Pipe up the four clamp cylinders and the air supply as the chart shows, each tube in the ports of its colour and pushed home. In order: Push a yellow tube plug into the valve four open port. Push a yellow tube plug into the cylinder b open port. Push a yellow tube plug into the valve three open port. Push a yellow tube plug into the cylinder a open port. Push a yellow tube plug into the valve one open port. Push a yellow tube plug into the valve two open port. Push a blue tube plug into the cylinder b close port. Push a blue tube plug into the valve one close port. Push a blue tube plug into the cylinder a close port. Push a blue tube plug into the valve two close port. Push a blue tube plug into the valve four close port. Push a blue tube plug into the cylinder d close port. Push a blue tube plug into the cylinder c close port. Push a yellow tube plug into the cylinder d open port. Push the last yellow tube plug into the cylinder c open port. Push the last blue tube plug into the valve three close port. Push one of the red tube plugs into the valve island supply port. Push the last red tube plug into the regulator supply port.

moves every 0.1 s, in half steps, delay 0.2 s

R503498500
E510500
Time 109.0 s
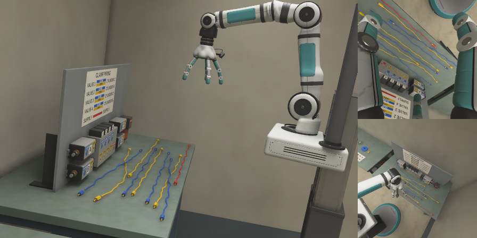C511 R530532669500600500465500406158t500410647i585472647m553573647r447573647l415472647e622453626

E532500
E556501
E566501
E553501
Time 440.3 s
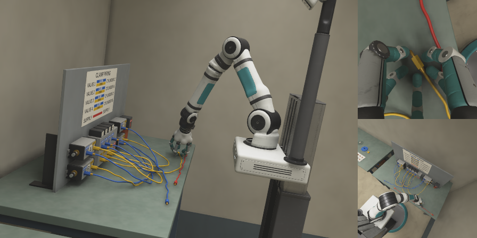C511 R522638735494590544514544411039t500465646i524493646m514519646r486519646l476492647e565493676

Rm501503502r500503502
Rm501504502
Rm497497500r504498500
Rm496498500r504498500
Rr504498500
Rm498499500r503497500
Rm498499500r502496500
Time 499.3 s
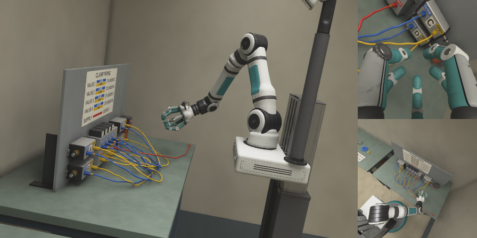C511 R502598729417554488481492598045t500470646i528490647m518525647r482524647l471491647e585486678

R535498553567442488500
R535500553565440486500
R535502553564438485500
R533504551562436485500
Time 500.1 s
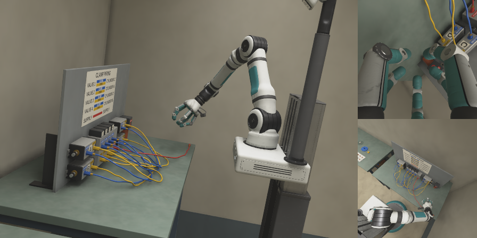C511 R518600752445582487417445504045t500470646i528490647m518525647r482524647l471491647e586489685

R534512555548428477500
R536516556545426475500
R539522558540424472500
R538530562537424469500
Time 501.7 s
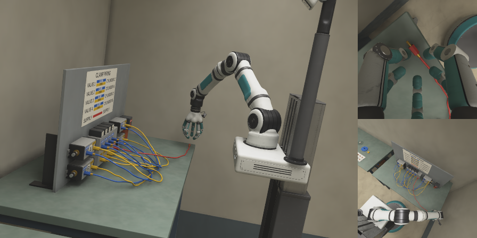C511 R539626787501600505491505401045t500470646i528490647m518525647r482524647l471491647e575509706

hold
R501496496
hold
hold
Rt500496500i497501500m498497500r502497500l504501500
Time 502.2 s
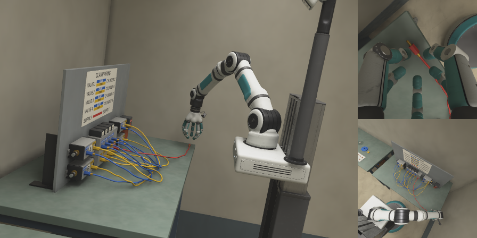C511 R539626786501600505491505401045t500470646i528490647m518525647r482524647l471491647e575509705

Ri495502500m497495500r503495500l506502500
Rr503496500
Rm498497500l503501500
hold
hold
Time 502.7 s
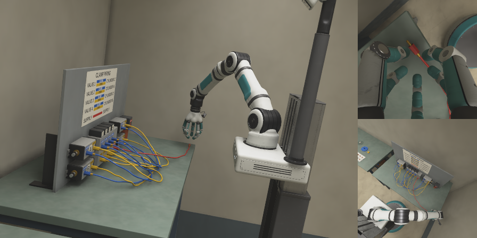C511 R539626786501600505490505401040t500466646i523492646m515520647r485520647l477493647e575509705

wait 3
R499522498501498502500
R497544497
R499548496
R499538498500498500500
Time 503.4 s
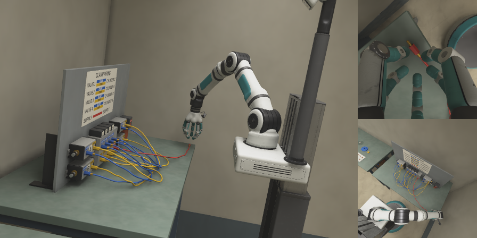C511 R539629786500600505491505401040t500466646i523492646m515520647r485520647l477493647e574511707

R499528498
R501520498
R501512498
R501510498
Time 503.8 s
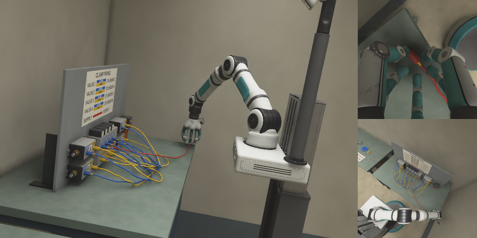C511 R538638786500600505492505400040t500466646i523492646m515520647r485520647l477493647e573514709

hold
hold
Ri496501500m497497500r503497500l504501500
Rt500499501
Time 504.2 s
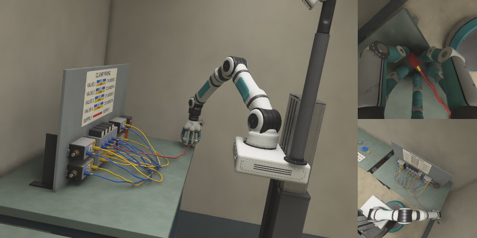C511 R538639786500600505492505400040t500466646i523492646m515520647r485520647l477493647e573515710

Ri496502500m497497500r503497500l504501500
Ri496502500m498496500r502496500l504501500
Rm498496500r502496500
Rm498496500r502496500
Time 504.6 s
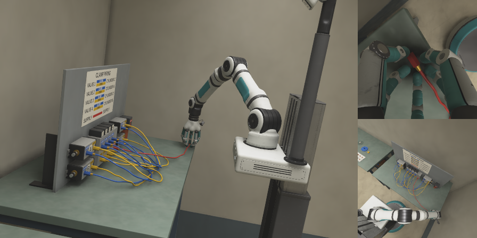C511 R538639786500600506492506400033t500465647i519494647m511516647r488516647l481494647e573515710

Rt500500501i499500500m497496500r503497500
Rt500501500r502497500
hold
Rt500502499m499499499
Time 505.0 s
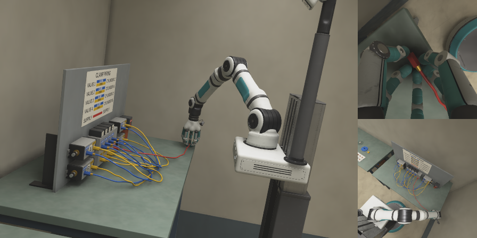C511 R538639786500600506492506400028t500465647i517494647m509512647r491513647l483494647e573515710

hold
Rt500503498
R503502495502500499500t500502500i498501500m498497499r502498499l502501500
R504500493522500498500t500505501i495502500m496495500r504495500l505502500
R503496489541500497500t500504501l505502500
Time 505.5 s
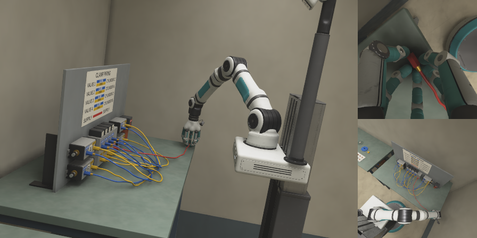C511 R538639787501600509492509401026t500466646i516495647m509511647r491511647l484495647e573514709

R501492487541500497500t500499500i494502500m500500499r501500500l506502500
R500494492531500498500t500503499i497500499m498497498r503497498l503501499
R501494496524500498500t500508497i491502494m494492494r507492494l509503494
R501494496524500498500t500513495i485504489m489486490r511486489l515505489
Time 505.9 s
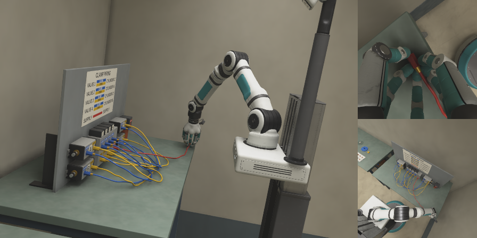C511 R538638786503594534493535406021t500468647i514496648m507509647r493509647l487496648e572507702

R500494494524500498500t500514494i481506487m488484488r512484487l519506487
R500494494522500498500t500509497
R500494494522500498500t500507497i483508489
R501494496522500498500i484508490m490488490l518504489
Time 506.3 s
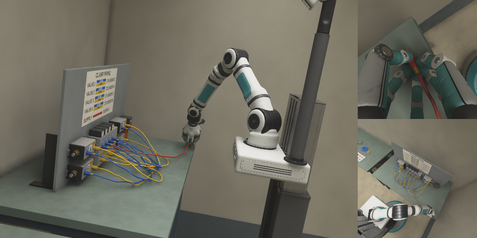C511 R538637785504587550494550414010t500475645i511495646m505505645r495505645l488497646e570505699

R500494494522500498500i485508490
R501492496521500501500
Ri484509489
hold
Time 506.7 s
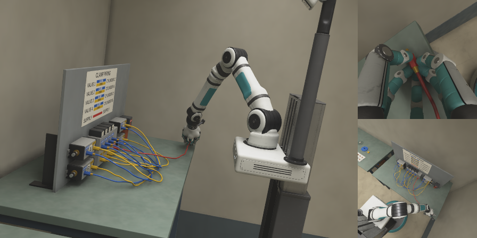C511 R538636785505579561494561421011t500474645i512495646m505504645r495504645l488497646e569504697

Ri485506490m490489491r510489491l516503490
Rt500503499i489505493m493493494r507493494l510503494
R501496498504502499500t500506497i485506490m490490491r510490491l514505491
R501488498516502498500t500514493i476510482m484482482r515481482l524508482
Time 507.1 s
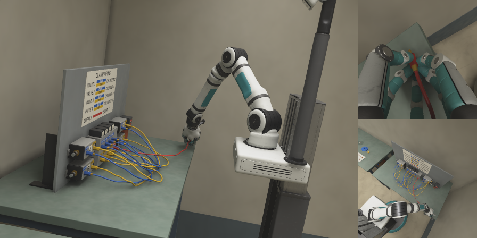C511 R538636785505578562494562422010t500475644i511494646m506504645r495504645l490496646e568504697

R499478496526500497500t500518490i471511476m481478476r518477476l529510476
R499472496524500498500t500518490i471512476m481477476r518476475l530510475
R499472496515500500500
R501476498506500500500
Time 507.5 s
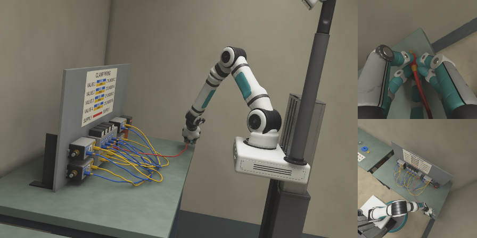C511 R538632785506568573495574433007t500477644i510494645m505503644r496503644l490496646e567504695

R502482499
R502490499
hold
hold
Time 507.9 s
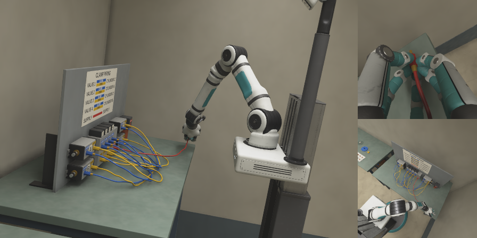C511 R538629785506566574495575434007t500477644i510494645m505503644r496503644l490496646e567502693

R498476494501498502500
R491452488499492502500
R472436474490478503500
R453434463482464503500
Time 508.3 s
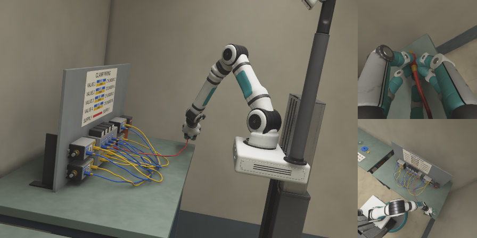C511 R536623783502567574497574433007t500477644i510494645m505503644r496503644l490496646e569499690

R441446460479456506500t500519489i469512473m480477474r519476473l531511473
R440464462479456506500t500522487i466513469m478474469r521473469l534512468
R438476463482452509500t500525484i464514464m476472464r523471463l537513463
R430482463485444512500t500526483i462515462m476471462r524470461l539514461
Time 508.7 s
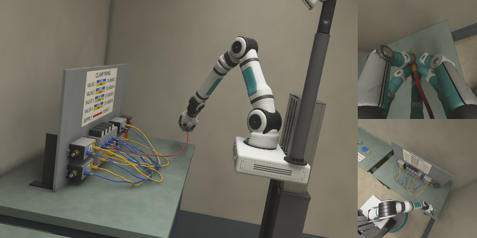C511 R524614775482576562515565425007t500477644i510494645m505503644r496503644l490496645e576490681

R437490465487444514500
R448494475494456514500
R457496481497466513500l538513461
R462496483500468515500
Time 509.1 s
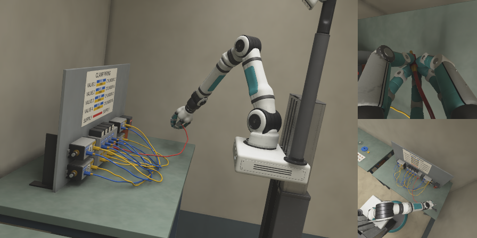C511 R510611768455578544536561430006t500478644i510495645m505503644r496503644l490496645e579490681

R453500480501460518500
R435504474507450527500
R420510472513446534500
R412512474519448538500
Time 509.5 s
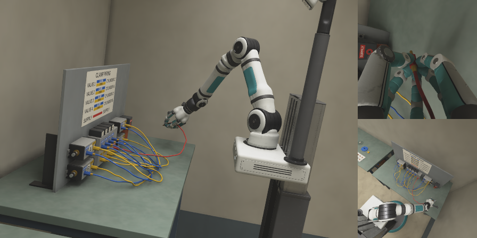C511 R498611763434569529547568444006t500478644i510495645m505503644r496503644l490496645e577493687

R407520478523452539500
R402528481528458542500
R408530488524468533500
R426528495514482519500
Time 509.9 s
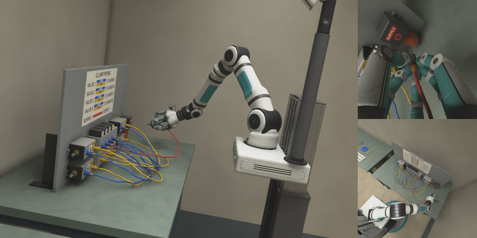C511 R474616758409541509538589476006t500478644i510495645m505503644r496503644l490496645e567507699

R454518498506492509500
R482508496
hold
hold
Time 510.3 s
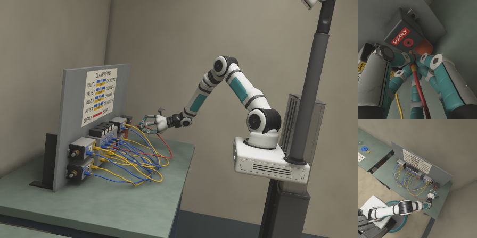C511 R466619758407535505534592483006t500478644i510495645m505503644r496503644l490496645e561516704

hold
R498498499
R486498502501500504500
R476498502500502508500
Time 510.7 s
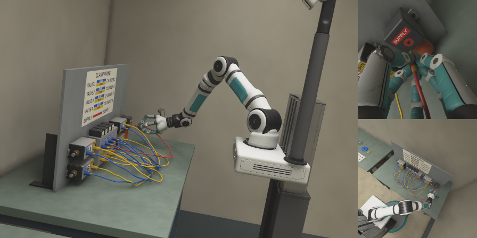C511 R465619758406535505534593483006t500478644i510495645m505503644r496503644l490496645e561516704

R476498502
R482496503501500504500
R489496499
R495500497
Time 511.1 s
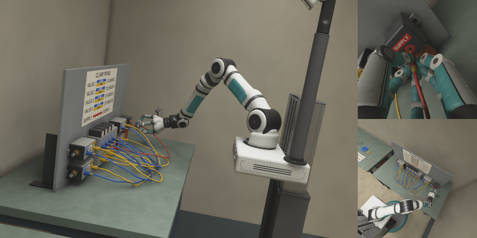C511 R460619759405531506530594482006t500478644i510495645m505503644r496503644l490496645e558519704

R493498498
R494498500
R496496499
hold
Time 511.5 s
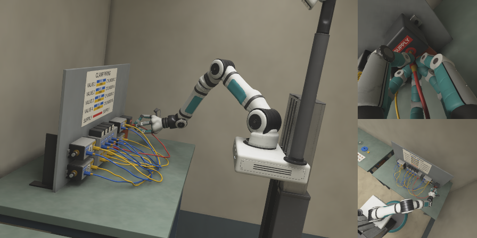C511 R459619759405531506530594483006t500478644i510495645m505503644r496503644l490496645e557520704

hold
R496496499
R490496501
R488496501
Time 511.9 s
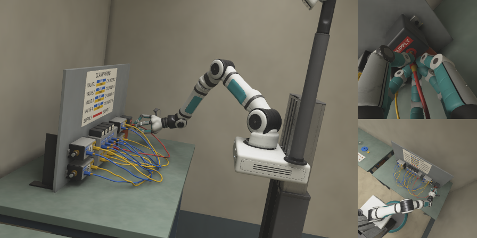C511 R458619759405531506530594483006t500478644i509495645m505503644r496503644l490496645e557520704

R487496499
R485496500
R482496501t500524484
R480496501
